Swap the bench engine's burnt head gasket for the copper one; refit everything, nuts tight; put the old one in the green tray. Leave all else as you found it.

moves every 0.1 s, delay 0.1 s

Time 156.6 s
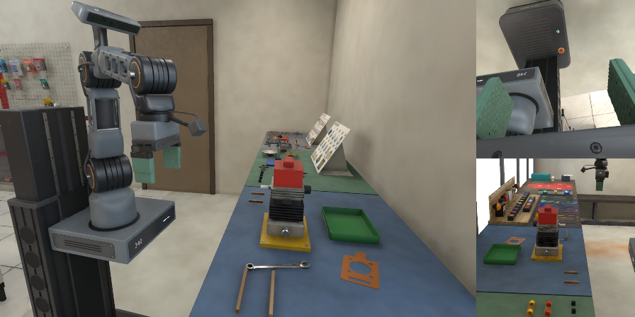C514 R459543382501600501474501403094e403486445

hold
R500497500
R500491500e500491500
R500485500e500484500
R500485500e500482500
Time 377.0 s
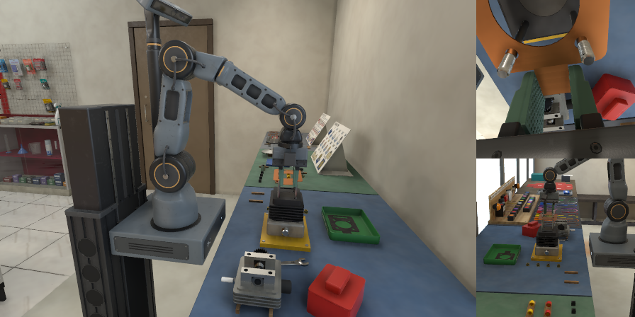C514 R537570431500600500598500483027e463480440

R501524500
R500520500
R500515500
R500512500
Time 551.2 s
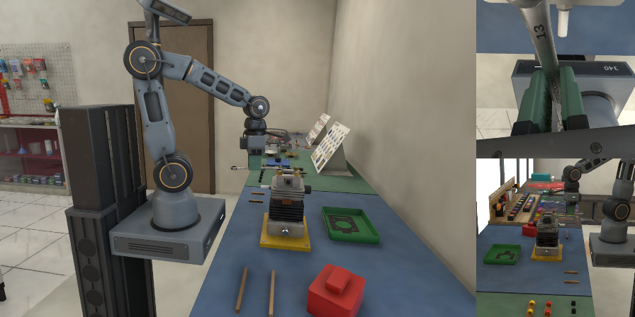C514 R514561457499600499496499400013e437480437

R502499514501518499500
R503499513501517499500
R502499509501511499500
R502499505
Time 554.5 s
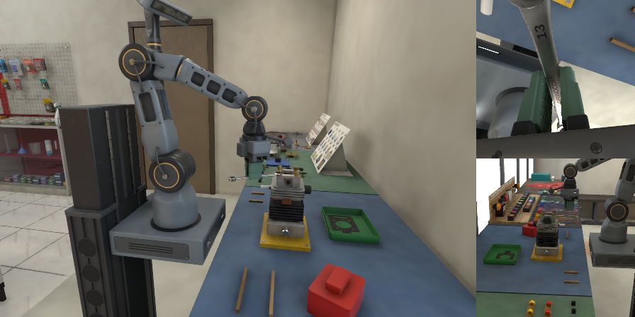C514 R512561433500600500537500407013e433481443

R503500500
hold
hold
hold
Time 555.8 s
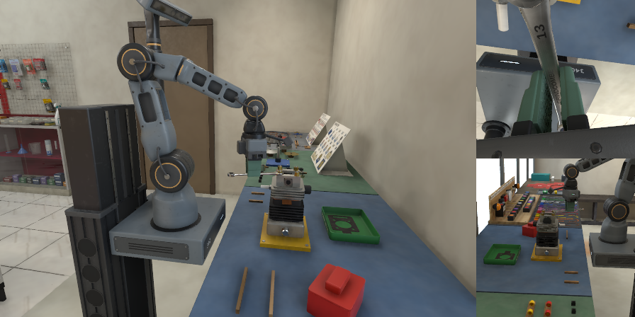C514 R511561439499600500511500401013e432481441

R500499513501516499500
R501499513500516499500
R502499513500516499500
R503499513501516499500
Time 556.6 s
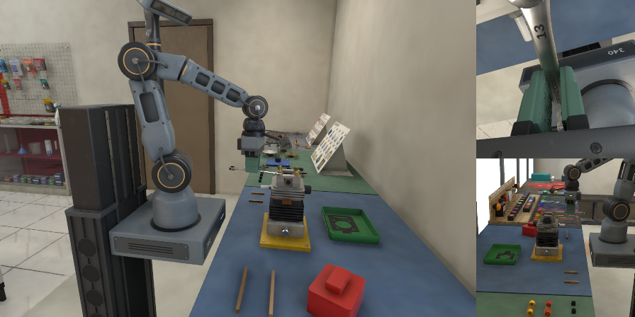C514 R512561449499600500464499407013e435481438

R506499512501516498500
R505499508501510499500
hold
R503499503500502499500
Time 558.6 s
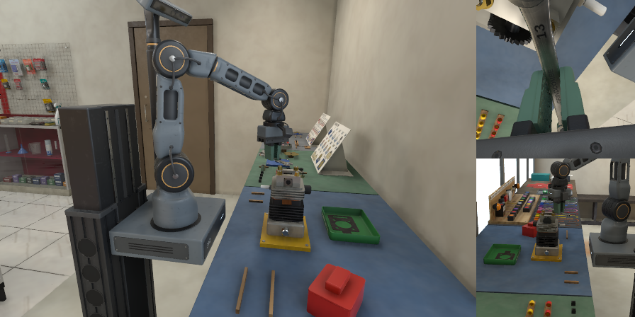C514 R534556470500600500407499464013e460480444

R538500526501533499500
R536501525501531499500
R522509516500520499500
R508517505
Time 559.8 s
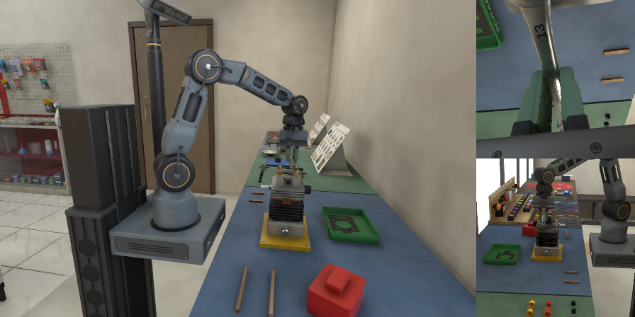C514 R549561479500600500401500511013e474483450

R502500495500501500500
R505500495500506500500
R503500496500503500500
R499500497500499500500
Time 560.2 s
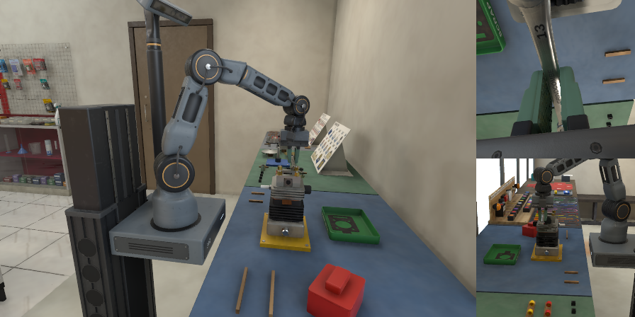C514 R550562477500600500401500513013e475483450

hold
R499500499500499500500
hold
hold
R500499498
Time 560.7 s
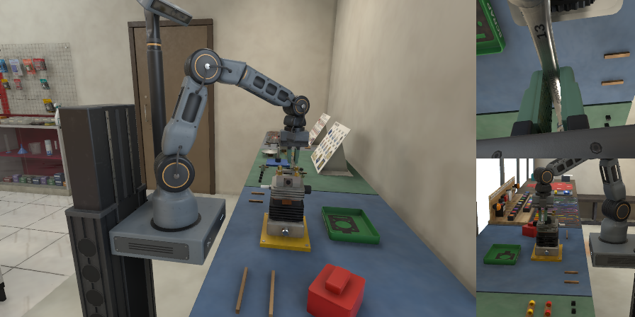C514 R549562477500600500401500512013e474483449

R501499496500501500500
R505500496500507500500
R509500498500513500500
R510500498500516500500
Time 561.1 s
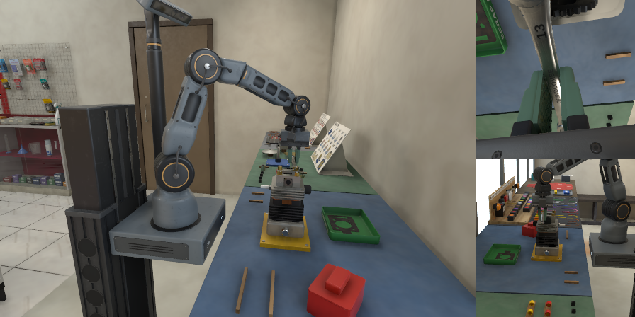C514 R551561476500600500402500518013e476484449

R511499497500516499500
R511500496500516499500
R511500496500517499500
R511499495500517499500
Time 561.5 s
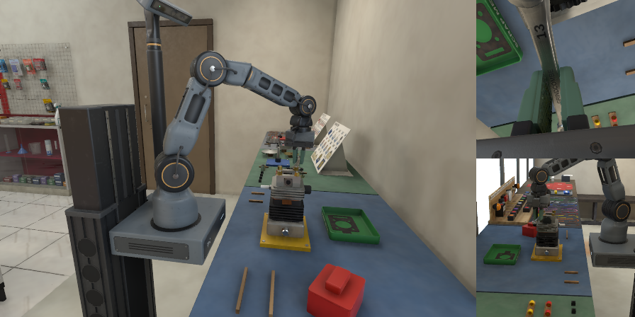C514 R556562474499600500409499542013e479485450

R510499494501517499500
R510499494501517499500
R510499493500517499500
R510500493500517499500
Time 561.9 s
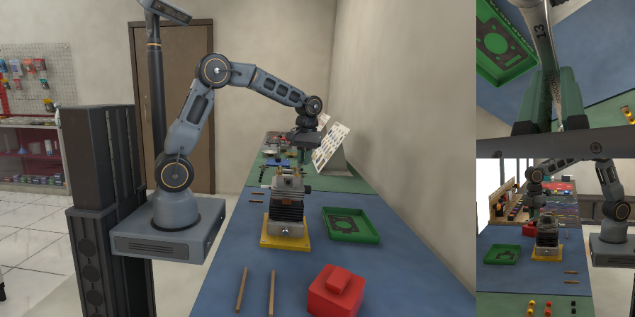C514 R560561472499600500419499559013e482486450

R509500492500517499500
R509500491500517499500
R509500491500517500500
R508500490500518500500
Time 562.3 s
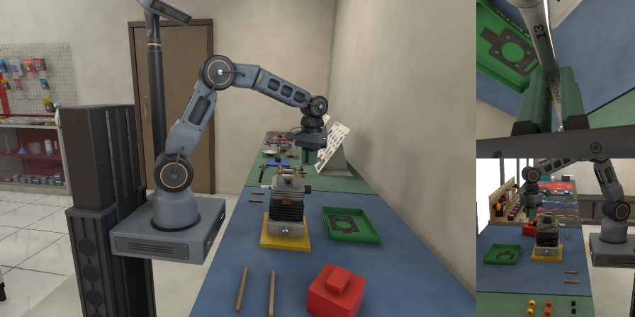C514 R563561469499600500434499576013e485487449

R507500490500517499500
R505500493499511499500
hold
hold
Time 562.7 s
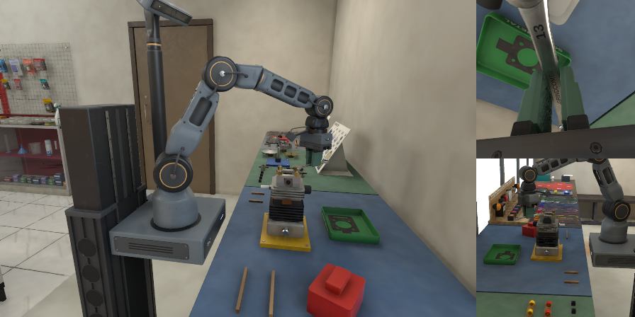C514 R565561467499600500448499585013e486488449

R499500500500499500500
R498500503500496500500
R502500508500496500500
R506497511500497499500
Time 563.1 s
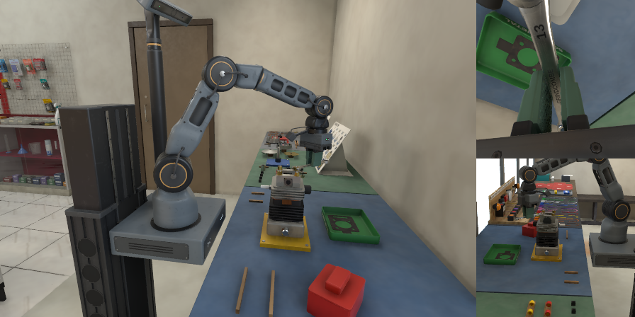C514 R565562467499600500445500583013e486488449

R502484502500495500500
R493472488500489500500
R482476471500480500500
R473490460500473501500
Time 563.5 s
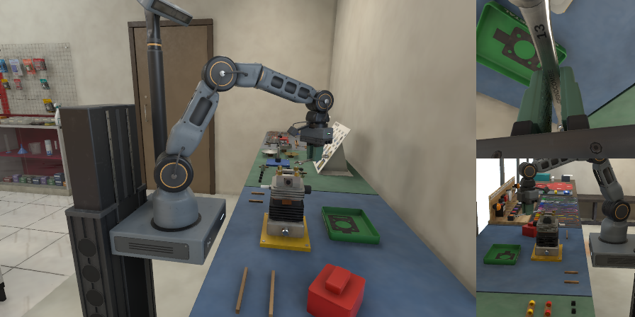C514 R565554466500600500435500576013e482485447

R470497454500470501500
R469499452500469500500
R468500452500468500500
R468500452499468501500
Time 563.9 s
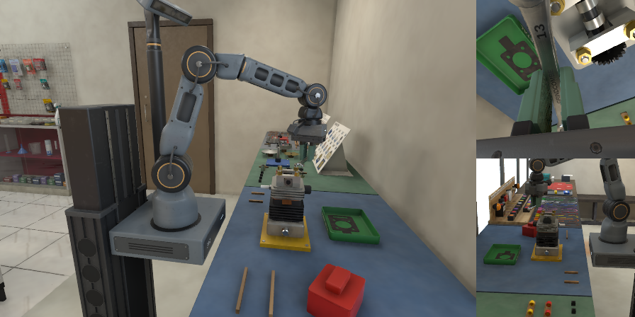C514 R550553444501600501407500536013e468481441

R468500452499469501500
R468501452500469501500
R469502453500468501500
R471504455499468501500
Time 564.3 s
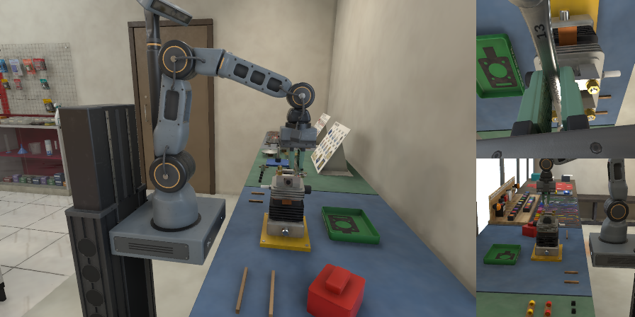C514 R537553424500600501400500490013e457479440

R474509459499468501500
R477516465500468501500
R482525472500468500500
R486532478500469500500
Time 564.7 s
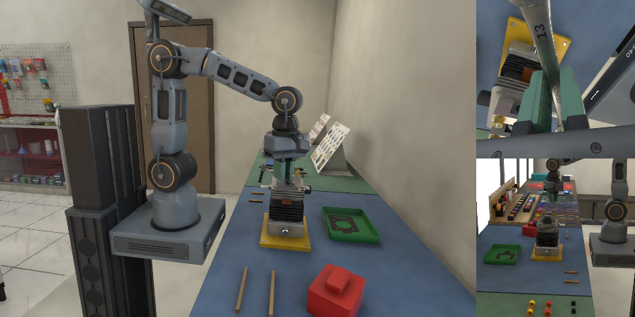C514 R527560409500600501416501446013e454479440

R491540485500469501500
R495547491500468500500
R498553496500468500500
R499555499500469500500
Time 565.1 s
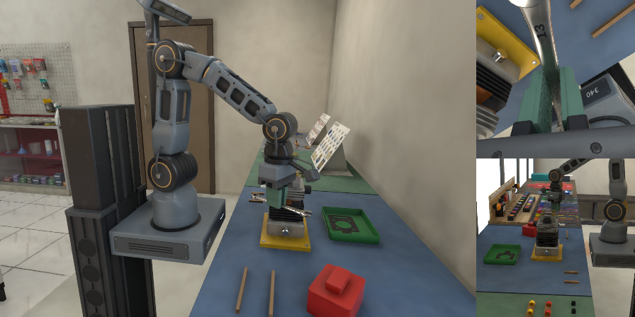C514 R524579404500600501449500414013e463480435

R500556500500469500500
R501556501500469499500
R501555501500470499500
R500551500500473500500
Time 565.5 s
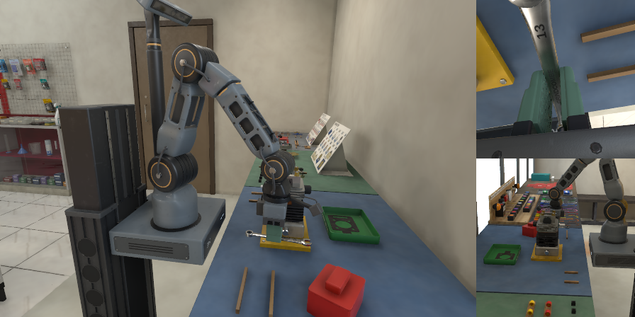C514 R524603405500600500492500400013e479485427

R500537500500483500500
R500522500500493499511
R500509500
R500502500500500500500
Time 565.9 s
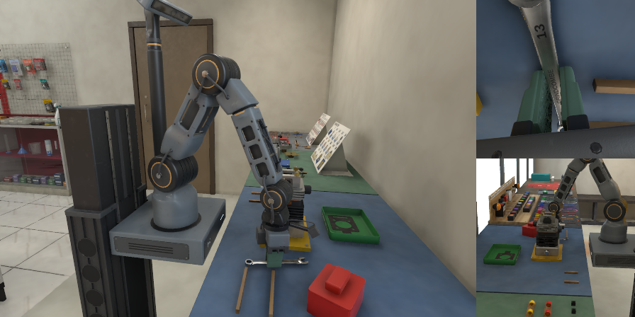C514 R524614405500600500508500400013e487490423

hold
hold
hold
hold
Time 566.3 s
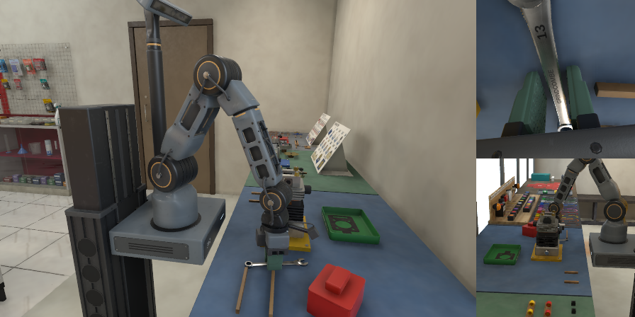C514 R524614405500600500508500400024e487490423

hold
R500490500
R502480497500498500508
R510474483500491500500
R519474467500483500515
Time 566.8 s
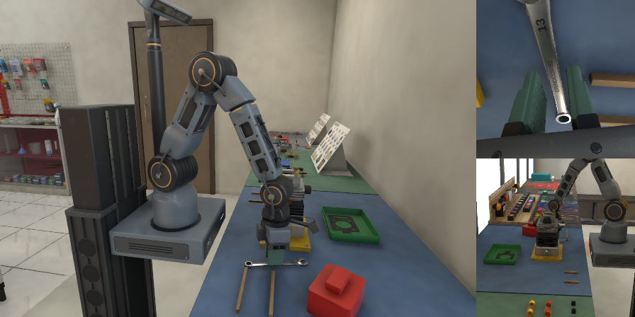C514 R527606400500600500516500401024e483488424

R524474459500480500500
R525473459500479501522
R525473459500478501500
R525474459500478500511
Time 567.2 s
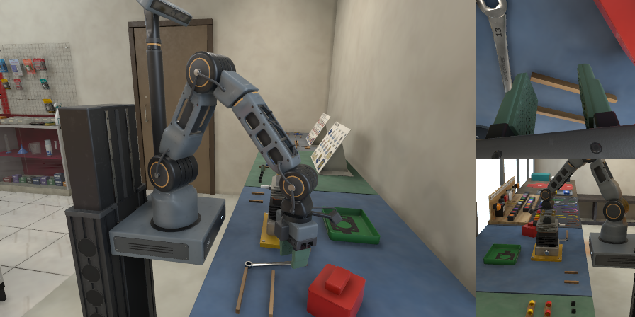C514 R538595382499600501547501412050e484490419

R524476459500479500500
R522478461499479500505
R520487466499479500500
R517496472500480500500
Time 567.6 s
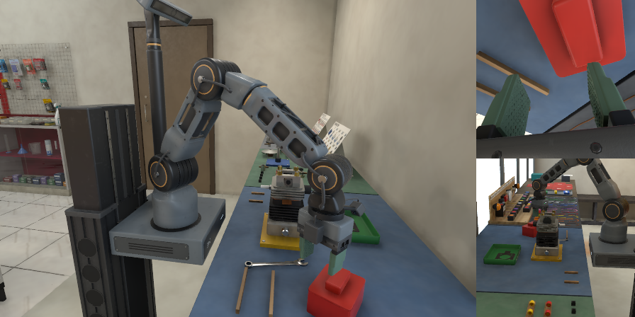C514 R546588368499600500569501428058e488494412

R510500484500487500500
hold
R500499500
hold
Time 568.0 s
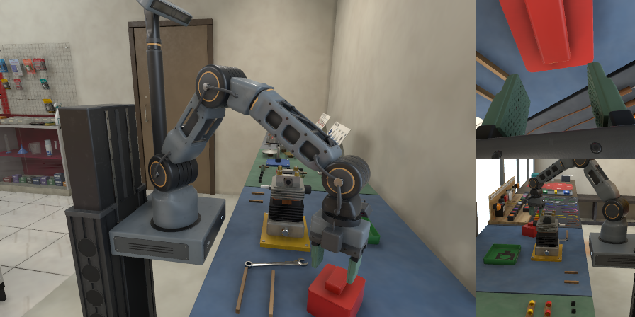C514 R549587364499600500577501436058e490497410

R502502501500500499494
R509508510
R516515518500500500492
R515520517
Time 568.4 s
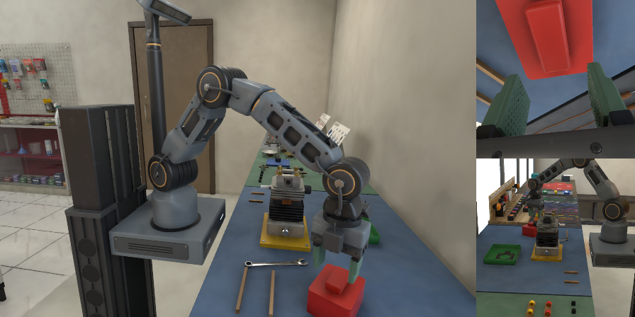C514 R553592369500600500577501436054e493498411

R510520510
R504519505
R502518502
R500512501
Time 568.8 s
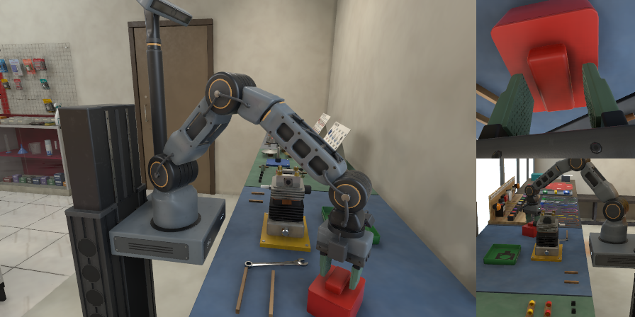C514 R555599371500600500577501436050e497502410

hold
hold
R500499500500500500460
R500500500500500500460
R500500500500500500460
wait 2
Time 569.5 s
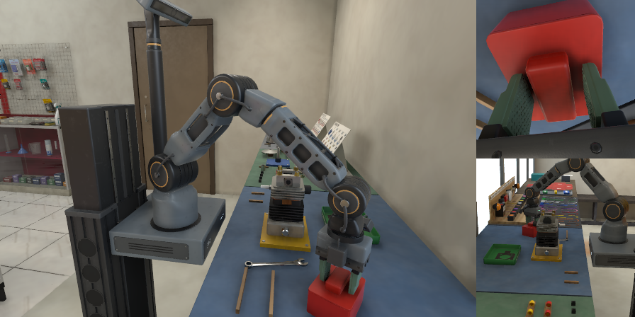C514 R555600371500600500577500436050e497502410

hold
R500500500500500500460
R500500500500500500461
hold
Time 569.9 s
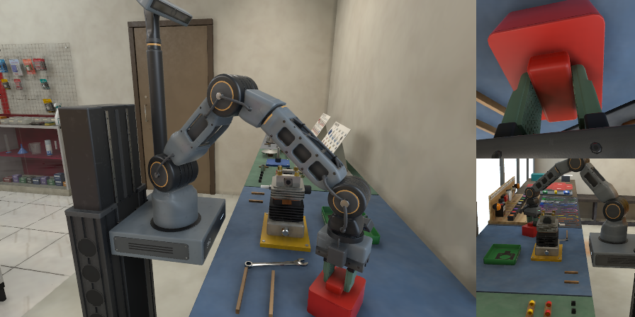C514 R555600371500600500577500436032e497502410

hold
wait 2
R500492500
R499483500
R495466503
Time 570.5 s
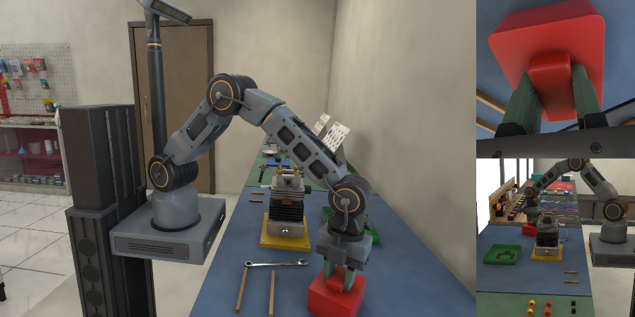C514 R555597371500600500577500436032e496501411

R491452506500499500500
R489445507500498500500
R489445508500498500500
R489446508500498500500
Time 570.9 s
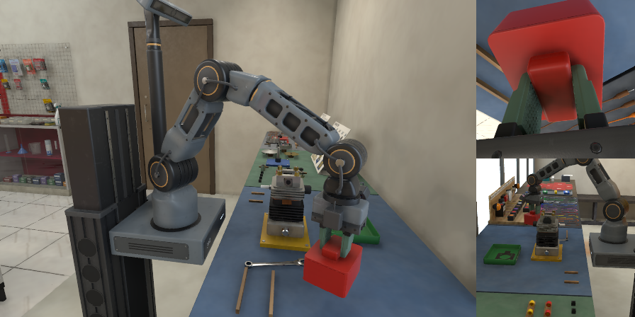C514 R551576373500600500578500438032e486491417

R489447510500498500500
R489451513500497500500
R491456518500496500500
R492463525500496500500
